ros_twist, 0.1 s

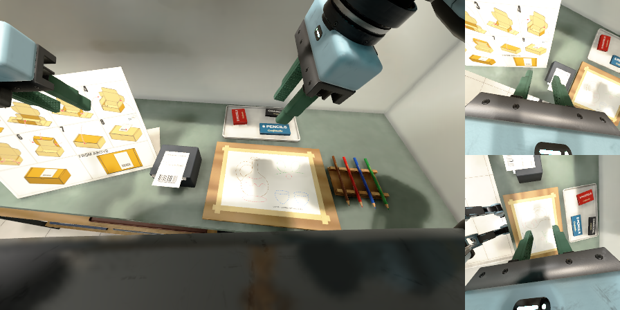R 399 -92 300, 20 25 -95, 98 -7 18, 40. L 408 274 302, 45 5 -89, 8 -100 -2, 40. Base. Head -1 55. Camera 183 -1 468, 57 -1 -82, -2 -100 0

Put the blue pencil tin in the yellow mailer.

right_twist: {linear: {x: 0.000, y: 0.000, z: 0.000}, angular: {x: 0.00, y: 0.00, z: 0.00}}
right_gripper: {position: 0.040}
left_twist: {linear: {x: 0.000, y: 0.000, z: 0.000}, angular: {x: 0.00, y: 0.00, z: 0.00}}
left_gripper: {position: 0.040}
cmd_vel: {linear: {x: 0.003, y: -0.057}, angular: {z: 0.00}}
head: {pan: 0.00, tilt: 0.00}
